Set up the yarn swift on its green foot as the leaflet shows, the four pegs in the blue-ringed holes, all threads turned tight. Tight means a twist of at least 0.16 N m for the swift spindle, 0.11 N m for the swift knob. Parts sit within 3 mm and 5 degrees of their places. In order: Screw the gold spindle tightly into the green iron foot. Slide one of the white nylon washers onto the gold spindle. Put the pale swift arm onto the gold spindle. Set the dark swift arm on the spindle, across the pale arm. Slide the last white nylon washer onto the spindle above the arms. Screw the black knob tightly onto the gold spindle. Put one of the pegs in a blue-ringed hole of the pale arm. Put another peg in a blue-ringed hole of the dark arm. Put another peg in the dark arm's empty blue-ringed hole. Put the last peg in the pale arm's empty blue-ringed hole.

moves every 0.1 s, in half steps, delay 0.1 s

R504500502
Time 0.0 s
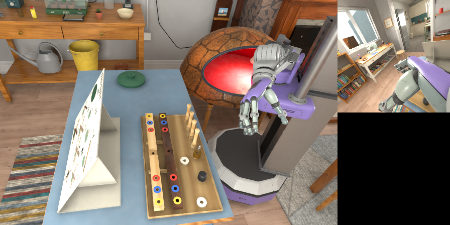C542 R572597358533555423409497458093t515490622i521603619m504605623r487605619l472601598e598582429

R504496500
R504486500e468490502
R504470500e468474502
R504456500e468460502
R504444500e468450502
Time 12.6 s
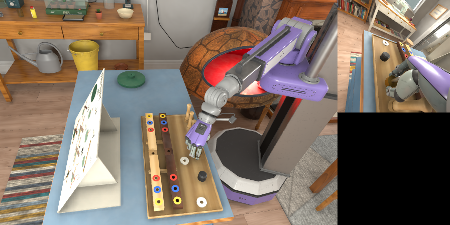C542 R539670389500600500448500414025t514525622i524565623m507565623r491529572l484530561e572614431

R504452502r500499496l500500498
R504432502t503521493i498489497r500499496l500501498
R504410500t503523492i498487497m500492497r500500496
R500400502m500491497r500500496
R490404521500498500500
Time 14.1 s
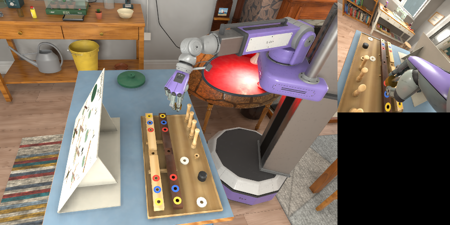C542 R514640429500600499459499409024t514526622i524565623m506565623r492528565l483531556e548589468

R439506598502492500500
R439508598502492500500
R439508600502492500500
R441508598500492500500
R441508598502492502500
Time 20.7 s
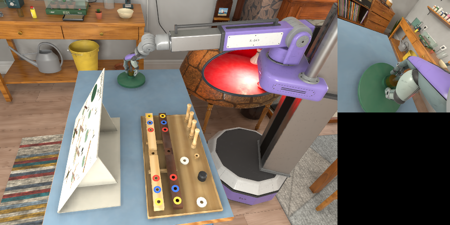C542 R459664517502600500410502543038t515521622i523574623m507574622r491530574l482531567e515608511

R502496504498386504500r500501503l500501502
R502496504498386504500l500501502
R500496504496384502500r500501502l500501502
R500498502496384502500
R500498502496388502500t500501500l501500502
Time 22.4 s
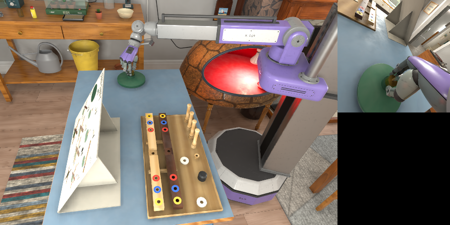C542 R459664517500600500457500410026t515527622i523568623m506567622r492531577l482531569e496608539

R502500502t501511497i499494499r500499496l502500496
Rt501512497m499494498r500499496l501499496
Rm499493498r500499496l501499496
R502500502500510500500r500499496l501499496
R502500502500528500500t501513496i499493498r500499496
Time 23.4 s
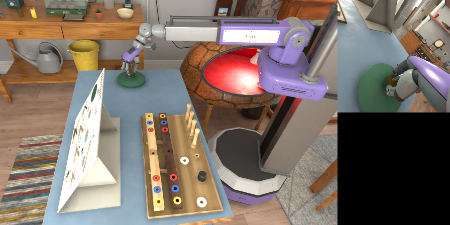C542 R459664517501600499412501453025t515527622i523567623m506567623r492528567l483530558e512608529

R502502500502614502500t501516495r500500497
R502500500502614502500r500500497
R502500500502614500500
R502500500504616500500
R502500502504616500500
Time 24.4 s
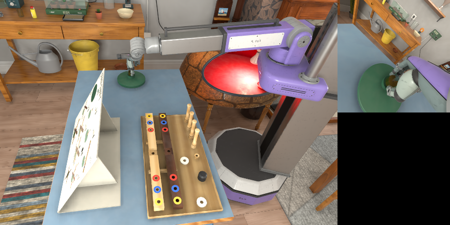C542 R459664517499600499487501599025t513527622i523567622m506567622r492528564l483531556e494608493

R502500502500542498500t501500500i500501500m500501500r500500501
R502500502500518498500t501500500r499500500
R502500500500502498500t501500500i500501500m500501500r500500499
R502500500500480498500t501500500i500501500m500501500r500500499
R502500500500452498500t501500500i500502500m500501500
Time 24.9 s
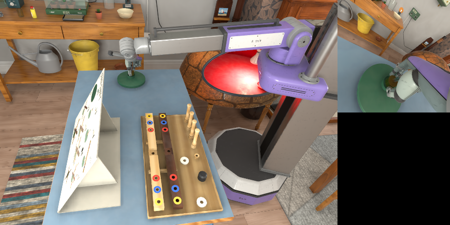C542 R458664517500600500511500599029t513525622i524568622m506568623r492528564l483531557e489608492

R504500502500426500500t501497500i500503500m500503500
R504500502500404500500t500497499i500502500
R504500500500390502500i500501500
R504500500500386502500t500499500m500502500r500500503l500500502
R504500502498384502500i500501500m500502500r499501506l500500508
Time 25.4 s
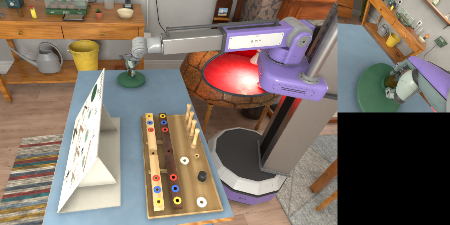C542 R458664517501600500441501581034t514522621i524571622m506571623r492528564l483531557e509609500

R502500502498384502500t501500501i500502501l500500506
R502498502498386502500r499502509l500501509
R502498502498386504500i500502500l500501505
R502498504498386504500i500501500r500502505l499502504
R502498504498384502500r500501502l500501502
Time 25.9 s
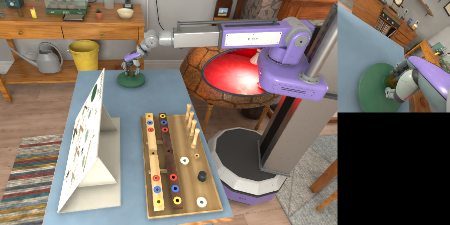C542 R459665517501600501400501496037t515522622i524573623m506573623r491530576l482532567e515609522

R502496504498382502500r500501502l500500504
R500496502496382502500
R500498502496398500500t500504500i500496500m500497500
R500498502496420500500t500506500i500494500m500495500
R502498502496450500500i500494500
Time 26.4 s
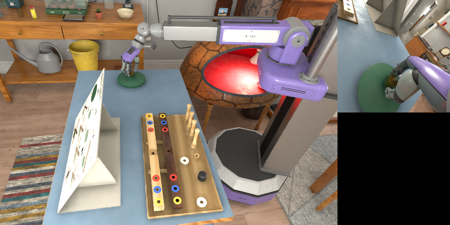C542 R458664517500600501444501417034t515523622i524572623m506572623r491532579l482532570e499608538

R502498502498476500500t500505500i500494500m500495500
Rt500500499i500499500m500495500
Rt500501500i500497500m500499500
Rt500509498i499494499m500497499r500499498l500500499
R504500500498504500500t501515496i499491498m500495498r500499496l501499497
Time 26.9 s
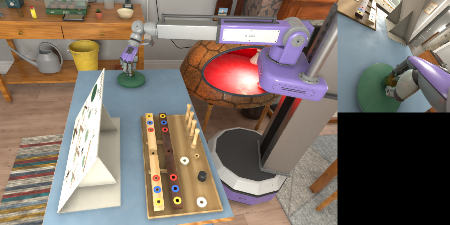C542 R458664517500600500457500410028t515525622i524568624m506568623r491532579l482532570e496608539

R504500500500520500500i499491498m500494498l502499496
R502500500500542500500t501515495i499490498m500493497r500499496l502500496
R502500500500572500500t502516495m500492497r500499496l502500496
R502500500500596500500t503517495i498489498r500499496l501499496
R504500500500610500500t504519494m499492497r500499496l501499496
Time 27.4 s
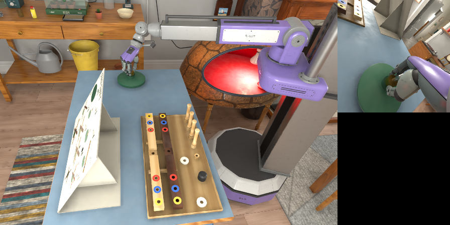C542 R458664517501600500428500430025t514527622i524567623m506567623r492530574l484531564e507608534

R504500500500614502500t504520493i498488497m499491497r500499496l500499496
R504500500502614502500r500499496
R502500500502614502500r500499496l500500498
R502500500502614500500r500499496l501501498
R502500500502614500500
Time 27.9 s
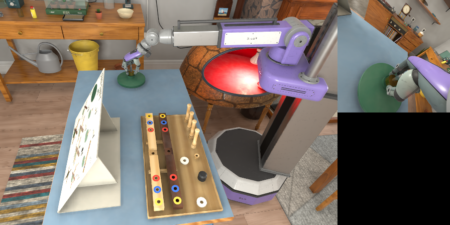C542 R459664517501600499402501520024t515528622i524567623m506567623r492528569l483530559e516609513

R500500500504616500500r500500496l500501499
R500500500504616500500
R500500500502616500500
R500500500502614498500
R500500500502602498500
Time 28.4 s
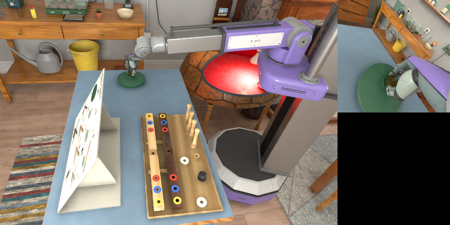C542 R459664517499600499461501592024t514527622i524567623m506566623r492528565l483531557e500609495

R500500500502584498500t503515496i498491498m500494498
R502500502502556498500t501505499i499497500m500498500r500500499
R502500502500530498500t501500500i500501500m500501500r500500501
Rt501500500r499500500
R502500500500494498500t501500500i500501500m500501500r500500499
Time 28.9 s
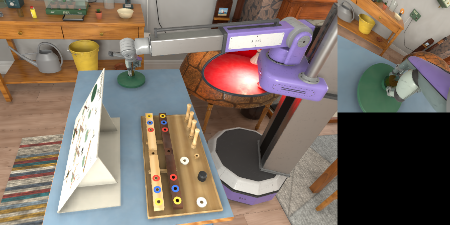C542 R459664517500600500513500599027t514525622i524568624m506567623r492528566l483531557e488609492

R502500500500466500500t501500500i500502500m500501500r500500499
R502500500500438500500t501498499i500503499m500503499
R502500502500412500500t501495499i500506499m500506499r500500503l500500503
R502500502500394500500i500504499m500505500r500501505l500499505
R504500500500386502500t500498500m501503501r500501505l499501509
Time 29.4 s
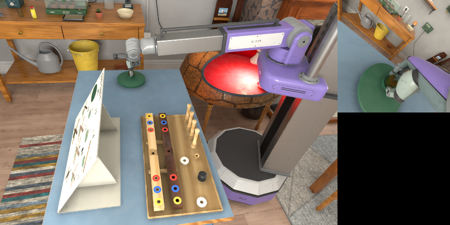C542 R458664517501600500468500595035t515522621i524572623m506572622r492528568l483531558e502609496

R504498500500384502500r500501504l500500506
R504498502498384502500r500501503
R502498502498384502500r499501503l500501502
R502498502498386504500r499501503l500501502
R502498504498386504500r499501503l500501502
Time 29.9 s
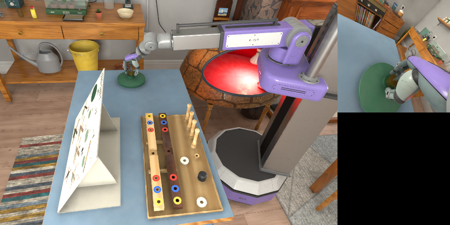C542 R459665517502600501403502524038t515521622i524573623m507574623r492530574l482531566e516609515

R502498504498386502500r500501503l500501502
R500498504496384502500l500501502
R500498502496384502500l500501502
R502496502496388502500t500501500m500498499l500500503
R502496502496408500500t500504500i500497500m500494499
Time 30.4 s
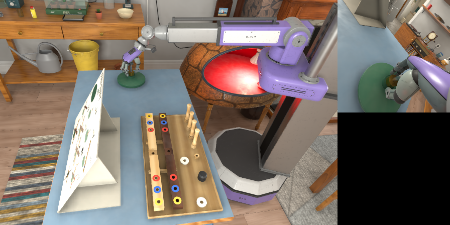C542 R459665517500600501426501433038t515521622i524573623m507574623r491531578l482533569e504609535

R502498502496436500500m500495500
R502500502498466500500t500504500m500496500
R502500500498486500500t500504500i500497500m500496500
Rm500501500
Rt500499500i500497500m500501500
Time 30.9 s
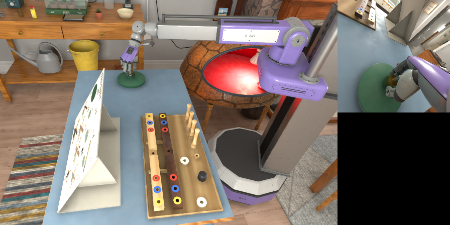C542 R459664517499600500457500410028t515525622i524569623m506568623r491531578l482532570e497609539

Ri500497500
hold
R502500502500502500500t500504500i499500500m500498500
R502500502500514500500t501510498i499498500m500496499r500499497l501500498
R502500502500532500500t501509498r500499496l501499496
R502500500500558500500t501508498i499496499m500496499r500499496l502499496
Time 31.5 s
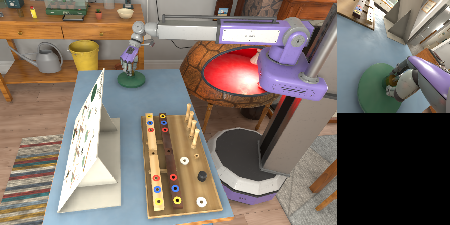C542 R459664517500600500449500414027t515527622i524568623m507569623r491531577l482532568e499609539

R502500500500586500500t501509497i499495498m499495498r500499496l502499496
R502500500502604500500t501511497i499494499m499494498r500499496l502500496
R502500500502612500500t501513496i499493499r500499496l501499496
R502500500502612502500t502514496i499492499m500493498r500499496l501499496
R502500502502614502500t502516495i499491498m500492497r500499496l500499496
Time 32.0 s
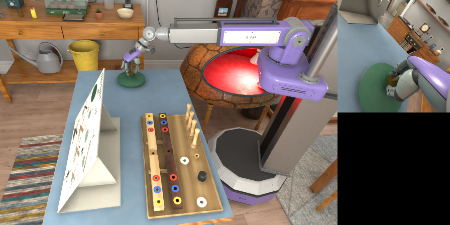C542 R459665517501600500402501482025t514527621i524568623m506568622r492529572l484530562e514609524

R502500502502614502500r500499496
R500500500502616502500r500499496
R500500500502614500500r500499496l500501499
R500500502504614500500
R502498502504614500500
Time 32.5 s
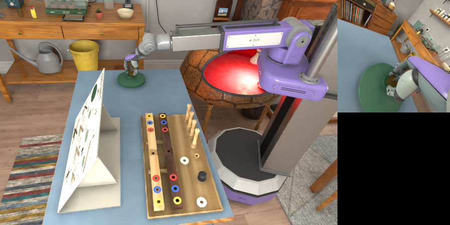C542 R459665517500600498430501571025t514527621i524567623m506567622r492528567l483531558e510609502

R502498502502614498500m500493498r500500497l500501499
R502500502502608498500
R502498502502594498500
R502498502502568498500t501508498i499496499m500496499r500501500
R502498502500542498500t501500500i500501500m500500499r500500501
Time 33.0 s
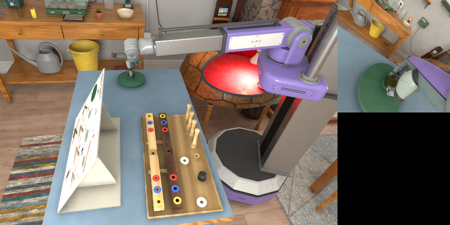C542 R459665517499600500505500600025t514527622i524567623m506568622r492528565l483531556e491609492

Rt500499500m500501500
R502500502500502498500i500501500
R502500500500480498500t501500500i500501500m500501500l500499501
R502500500500454500500t501500500i500502500m500502500
R504500500500426500500t501497500i500503500m500503500
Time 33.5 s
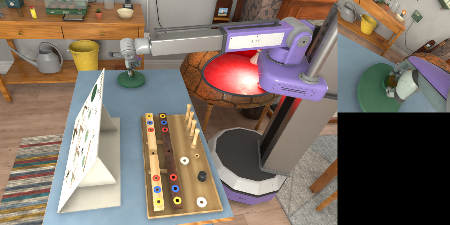C542 R458664517500600500499500600030t514525622i524569623m506570622r492528566l483531557e492609492

R504500502500402500500m500503500
R502500502500390500500m500501500r500500501l500500501
R502500500500384502500i500502500m500501500r500502505l500499504
R504498500498384502500m500501500r500501506l500501508
R504498502498384502500l500501506
